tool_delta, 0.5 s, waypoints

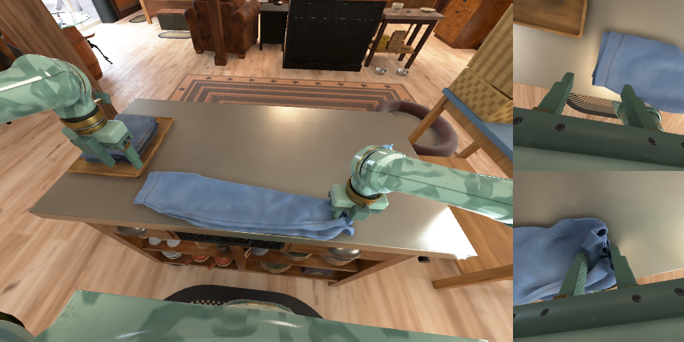R 237 475 218, 5 100 0, 99 -5 -11, 33. L -346 364 317, 0 100 0, 99 0 -11, 67. Base. Head 6 52. Camera 1406, 0 78 62, 100 0 0

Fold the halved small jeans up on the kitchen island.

R499490501499500500478 L500500500 B500500500
